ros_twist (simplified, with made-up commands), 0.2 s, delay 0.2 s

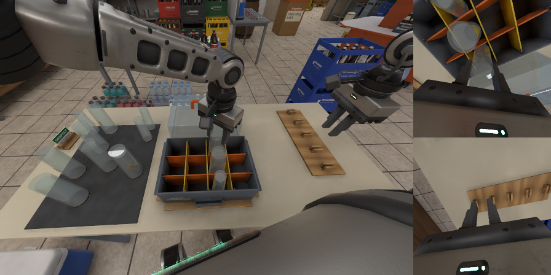R 257 -453 172, 1 0 -100, 96 -28 1, 22. L 366 -146 130, 1 0 -100, 83 55 1, 44. Base. Head -19 50. Camera 113 -25 461, 60 -20 -77, -32 -95 0

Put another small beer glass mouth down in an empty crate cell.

right_twist: {linear: {x: 0.000, y: 0.000, z: 0.000}, angular: {x: 0.00, y: 0.00, z: 0.00}}
right_gripper: {position: 0.022}
left_twist: {linear: {x: 0.000, y: 0.000, z: -0.003}, angular: {x: 0.00, y: 0.00, z: 0.00}}
left_gripper: {position: 0.035}
cmd_vel: {linear: {x: 0.000, y: 0.000}, angular: {z: 0.00}}
head: {pan: 0.00, tilt: 0.00}
